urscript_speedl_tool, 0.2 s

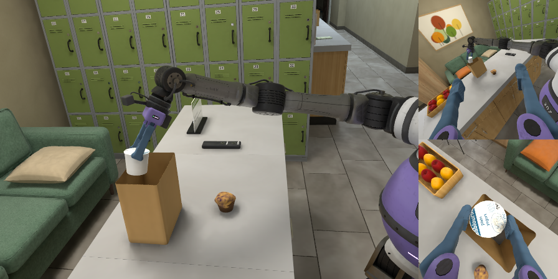R -223 389 780, -49 80 -34, -30 21 93, 65. L 439 195 467, -68 17 72, 73 9 67, 100. Camera 656, -3 43 90, 100 8 0

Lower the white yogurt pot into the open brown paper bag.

speedl(in_tool([-0.096, 0.049, 0.151, 0.10, -0.23, 0.14]), a=5) # right
rq_move(92) # right
speedl(in_tool([0.000, 0.000, 0.000, 0.00, 0.00, 0.00]), a=5) # left
rq_move(0) # left
